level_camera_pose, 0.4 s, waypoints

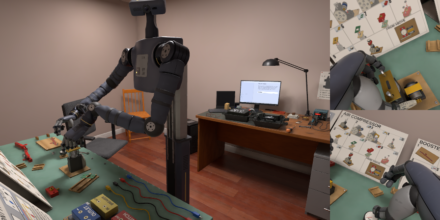R -594 400 1117, 5 81 -58, -52 -47 -71, 46, tips 15 16 124, 24 77 126, 7 77 126, -10 40 66, -21 39 60. L -461 407 933, -19 97 17, 66 -1 76, 50, tips 15 -2 124, 15 -91 126, 6 -43 73, -10 -41 62, -21 -39 56. Base. Camera 1383, 0 23 97, 100 2 0
R351600529505581442448453429046t500500500i500500500m500500500r500500500l500500500 L385602483481597517566499576050t500500500i500500500m500500500r500500500l500500500 B500500500

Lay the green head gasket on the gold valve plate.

Rm500501500 L387584481481597517566499576050t500501500m500500501r500500504l500500503
